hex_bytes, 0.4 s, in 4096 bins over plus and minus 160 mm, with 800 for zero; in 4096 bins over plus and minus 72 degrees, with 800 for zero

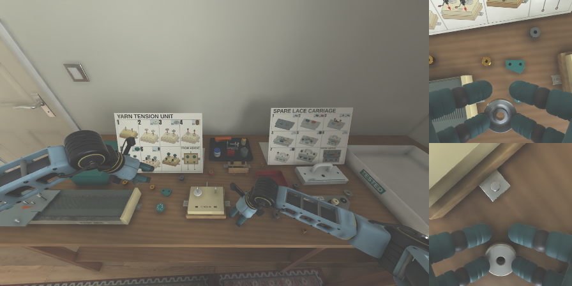R 101 591 271, -22 96 19, 65 0 76, 13, tips 19 -15 109, 19 14 109, -19 18 110, -19 -18 110. L -263 417 316, 7 92 39, 99 0 -17, 13, tips 19 15 109, 19 -15 109, -19 -18 110, -19 18 110. Base. Head 0 40. Camera 596, 0 64 76, 100 0 0

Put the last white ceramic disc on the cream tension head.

8558066F8800800800DFC8008008008008008008007E47F380081C7F3800800800800800800E21800800800800800800800800800800800800800800800800800
